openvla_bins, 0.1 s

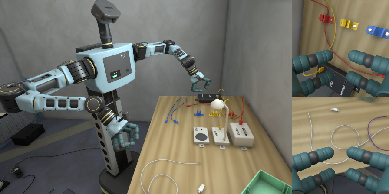R -41 189 653, 69 73 4, -41 43 -80, 16, tips 19 -16 109, 19 16 109, -19 16 109, -19 -16 109. L 377 -38 1087, 54 83 13, -83 52 20, 19, tips 19 18 109, 19 -17 109, -19 -17 109, -19 17 109. Base. Camera 617, -11 -90 -43

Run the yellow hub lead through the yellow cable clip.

128 128 128 128 128 128 36 128 128 128 128 128 128 128 128 128 128 128 128 141 139 125 144 127 132 44 128 128 128 128 128 128 128 128 128 128 128 128 128 128 128
